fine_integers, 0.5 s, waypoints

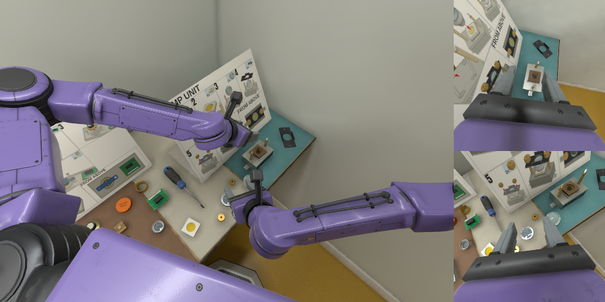R 355 65 127, 59 48 -65, 62 -78 0, 55. L 529 91 176, 68 -30 -67, -40 -92 0, 56. Base. Head 18 56. Camera 118 22 674, 53 17 -83, 31 -95 0
35525,6533,12655,-24773,-8624,-11430,5525,52942,9116,17581,26717,-5596,11863,5571,0,0,0,3164,9764

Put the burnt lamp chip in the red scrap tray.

24041,16164,14158,-19975,-15224,-8598,5525,52619,5806,9076,26465,-6085,11749,5571,-2,0,-10,3132,9737
